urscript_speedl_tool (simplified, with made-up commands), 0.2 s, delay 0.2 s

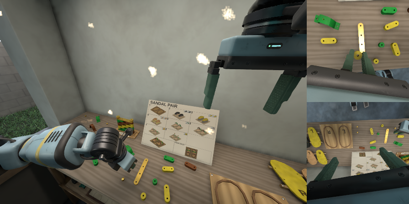R 178 97 191, 0 100 0, -99 0 16, 110. L -101 436 289, 20 93 30, 80 2 -60, 21. Base. Camera 548, 0 43 90, 100 0 0

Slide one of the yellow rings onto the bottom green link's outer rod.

right: speedl(in_tool([0.000, 0.000, 0.000, 0.00, 0.00, 0.00]), a=5)
right: rq_move(0)
left: speedl(in_tool([-0.029, -0.256, -0.048, 0.08, -0.06, -0.21]), a=5)
left: rq_move(254)
set_base([0.000, 0.000, 0.00])
